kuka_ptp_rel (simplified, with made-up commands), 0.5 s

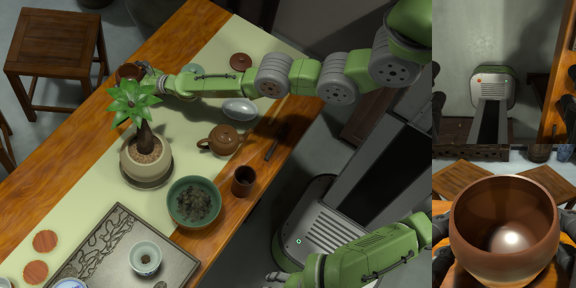R joints 75 32 22 5 73 9 17, 240 -890 46, 11 -87 -49, -99 -13 0, 81, tips 19 -49 146, 18 48 147, -18 52 146, -18 -51 146. L joints -28 65 28 15 127 139 -115, 630 -95 356, 0 0 -100, 0 -100 0, 126, tips 18 74 147, 18 -74 147, -18 -74 147, -18 74 147. Torso joints 780. Camera 934 -195 1432, -43 -21 -88, -57 82 8

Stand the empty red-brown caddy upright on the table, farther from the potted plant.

R: PTP_REL {A1 0.03, A2 -9.17, A3 17.02, A4 -4.50, A5 25.86, A6 -0.11, A7 -25.79}
R: GRIP(126.1)
R: SET_thumb({thumb_x 0.0, thumb_y -23.0, thumb_z 0.9})
R: SET_index({index_x 0.0, index_y 24.7, index_z -0.6})
R: SET_middle({middle_x 0.0, middle_y 20.1, middle_z 0.3})
R: SET_ring({ring_x 0.0, ring_y -21.1, ring_z 0.3})
L: PTP_REL {A1 0.00, A2 -0.59, A3 -0.50, A4 1.25, A5 -0.22, A6 0.30, A7 -0.22}
SET_torso({t1 3.9})
